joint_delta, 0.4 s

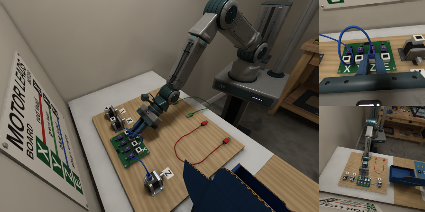R joints 17 51 2 93 -3 -23 1, 784 -188 911, 84 -19 -51, -22 -97 0, 16. Torso joints 523. Base. Camera 977 163 1397, -53 -52 -67, -66 75 -5

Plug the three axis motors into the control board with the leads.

R499498499503501497500511 B500500500
